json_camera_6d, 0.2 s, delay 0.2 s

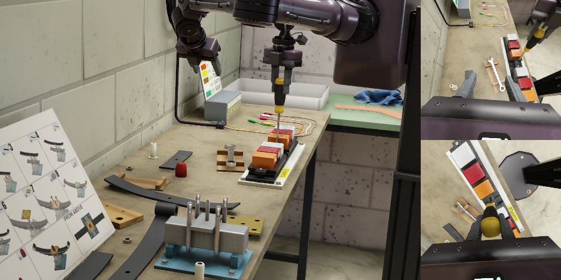R 211 -154 2109, -4 97 25, 76 20 -62, 31. L -9 -199 1985, 26 53 80, 90 16 -40, 58. Base. Camera 609, 5 -97 -25
{"right": {"position": [0.211, -0.154, 2.109], "rotation": [0.652, -0.164, 0.740, 0.757, 0.197, -0.623], "gripper": 0.031}, "left": {"position": [-0.009, -0.199, 1.985], "rotation": [0.336, -0.832, 0.442, 0.905, 0.156, -0.396], "gripper": 0.058}, "base": [0.000, 0.000, 0.000]}

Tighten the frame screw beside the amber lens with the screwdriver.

{"right": {"position": [0.210, -0.153, 2.110], "rotation": [-0.136, -0.267, 0.954, 0.990, 0.005, 0.143], "gripper": 0.024}, "left": {"position": [-0.009, -0.199, 1.985], "rotation": [0.336, -0.831, 0.443, 0.905, 0.155, -0.396], "gripper": 0.058}, "base": [0.000, 0.000, 0.000]}
